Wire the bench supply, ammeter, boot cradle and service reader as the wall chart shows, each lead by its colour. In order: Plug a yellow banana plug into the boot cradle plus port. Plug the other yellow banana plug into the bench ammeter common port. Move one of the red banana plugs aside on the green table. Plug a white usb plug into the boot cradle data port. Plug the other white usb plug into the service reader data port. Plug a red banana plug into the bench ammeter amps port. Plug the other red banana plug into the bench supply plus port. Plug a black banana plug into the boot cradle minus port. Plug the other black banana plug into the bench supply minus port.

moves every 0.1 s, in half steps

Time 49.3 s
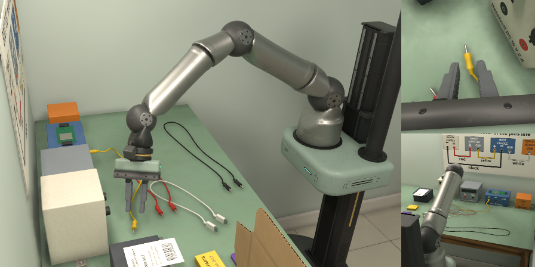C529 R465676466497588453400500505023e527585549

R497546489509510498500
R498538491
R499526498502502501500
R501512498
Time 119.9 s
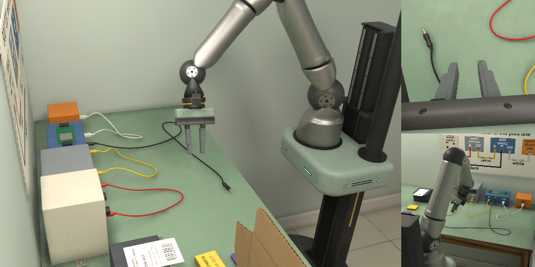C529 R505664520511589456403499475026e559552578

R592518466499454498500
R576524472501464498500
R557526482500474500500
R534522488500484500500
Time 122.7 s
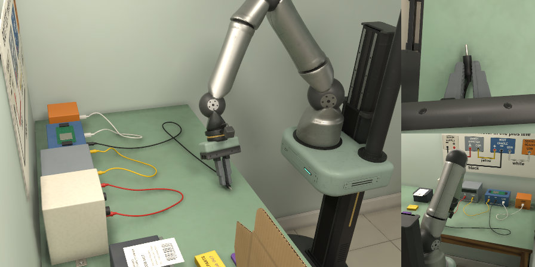C529 R525682510521589459411500454010e549558573

R493448494500520500500
R478444475500532500500
R455452453500546500500
R435466433500554500500
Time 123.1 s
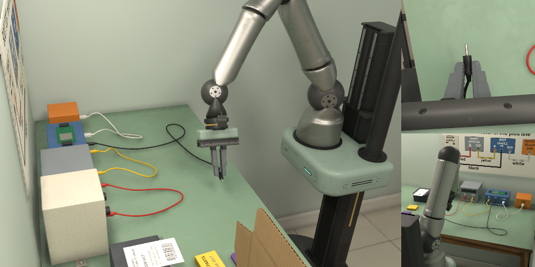C529 R520671505511589456403500476010e559552571

R425478424498558499500
R421488421498560499500
R420492421499560502500
R420494421499562502500
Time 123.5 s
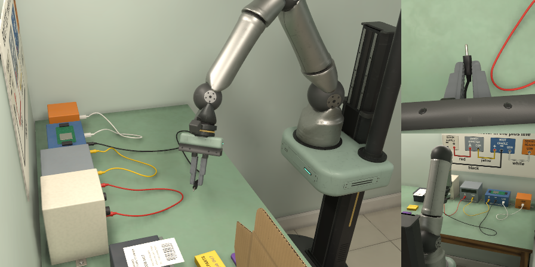C529 R501668485488589456403500526010e558554558

R419500423500562500500
R419506423500562500500
R421510423501564502500
R422512426501564502500
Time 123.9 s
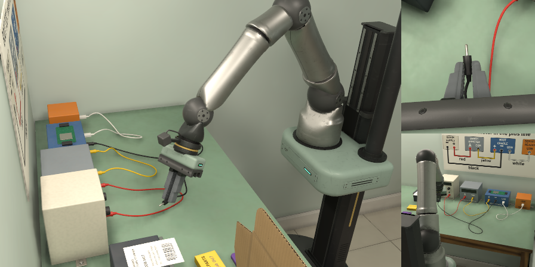C529 R484669468470589466427501568010e560561534

R424514428499562502500
R428518437499554502500
R433518447501546502500
R441518464501532502500
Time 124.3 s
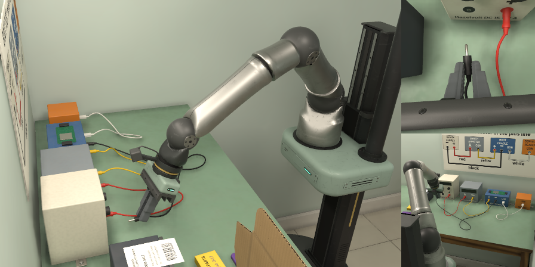C529 R469672455459589480458500591010e563578510

R452520477499520502500e486564457
R464516488499512502500e488546474
R477512492499508502500
R488504499
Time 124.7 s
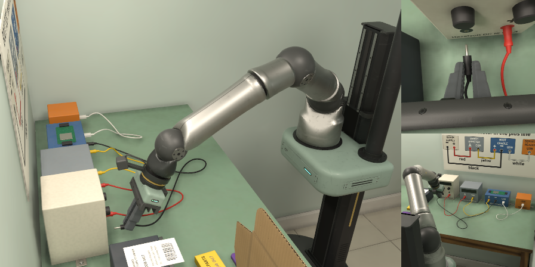C529 R462676452457589484466500594010e560588504

R496502501500500500500
hold
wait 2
R496500499
R490500497
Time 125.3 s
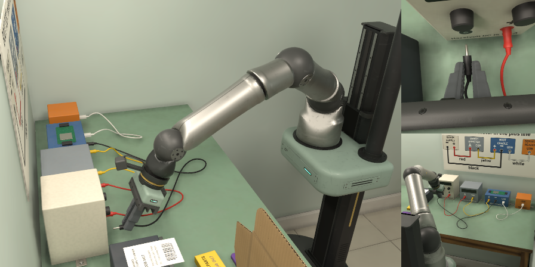C529 R461676452457589484466500594010e559589504

R488500497
R490500497
R490500497
R488500497
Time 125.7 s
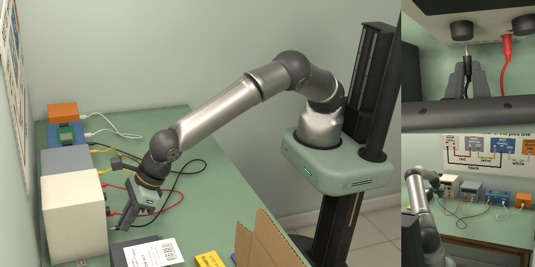C529 R459676451457589484466500594010e557591504

R489500495
R491500496
R488500497
R488500497
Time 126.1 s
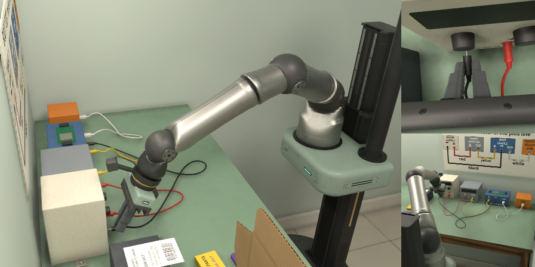C529 R457676451457589484466500594010e555593504

R489500495500500500500
R487500494
R485500494
R487500494
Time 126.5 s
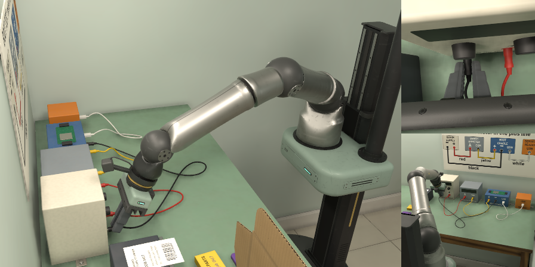C529 R455676450458589485466500594010e554596504

R483500493
R481502493
R479502492
R479502492
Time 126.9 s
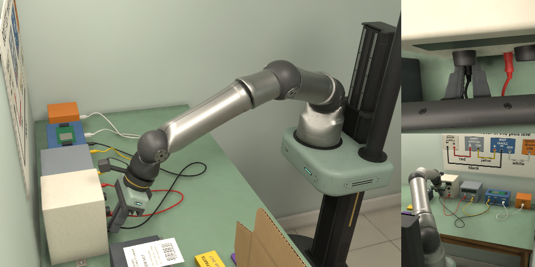C529 R454676449458590485466500594010e552598504

R498502499500500500500
R498502499499500504500
hold
R496502499
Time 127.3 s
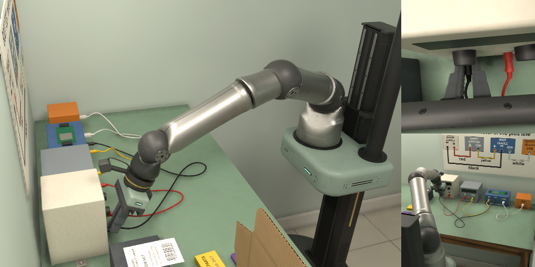C529 R454676449458589485466500594010e553597504

hold
hold
R498500499498500501500
R500500500
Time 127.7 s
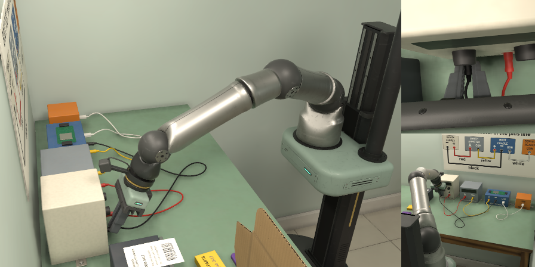C529 R454676449458589484466500594010e553597504

R500500500499500502500
hold
hold
R500500500500500500530
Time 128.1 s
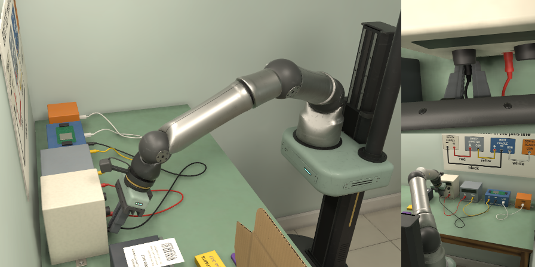C529 R454676449457589484466500594010e553597504

hold
hold
hold
R504496501
R508490502
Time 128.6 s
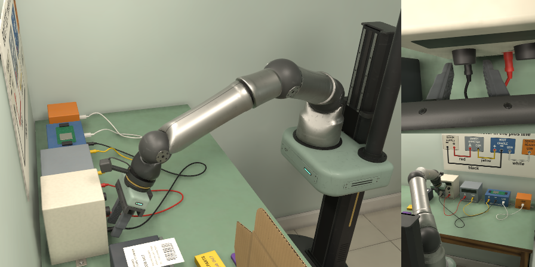C529 R454675450457589484466500594040e553596504

R515478506
R525464509
R538452512
R549444517
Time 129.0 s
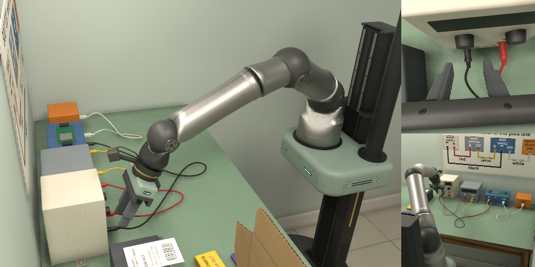C529 R460668452457589484466500594040e559588505

R559438520
R567434522
R568436524
R566440524
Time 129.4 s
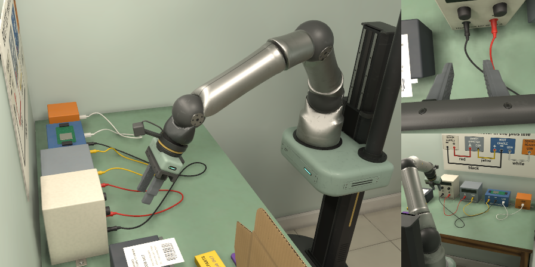C529 R474654457457589484466500594040e572572511

R553450518
R536466512
R519482507
hold
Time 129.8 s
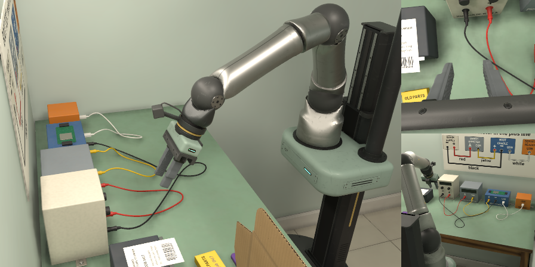C529 R482646460457589484466500594040e580564515

hold
hold
hold
hold
